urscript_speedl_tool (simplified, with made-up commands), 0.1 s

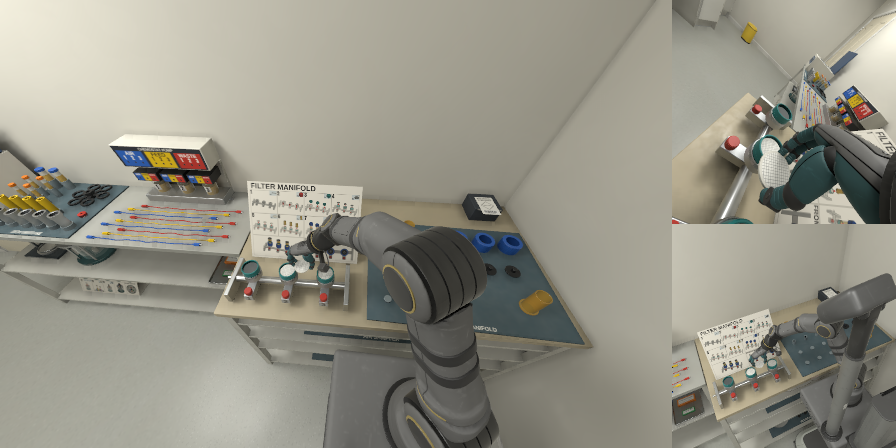R -105 592 386, -1 100 0, -96 -1 30, 43, tips 12 11 104, 18 67 106, 3 65 105. Base. Camera 1550, 0 73 69, 100 0 0

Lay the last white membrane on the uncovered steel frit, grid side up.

speedl(in_tool([0.032, 0.233, -0.008, 0.01, 0.02, -0.22]), a=5)
rq_move(167)
set_thumb([0.000, 0.000, 0.000])
set_index([0.000, 0.000, 0.000])
set_middle([0.000, 0.000, 0.000])
set_base([0.000, 0.000, 0.00])
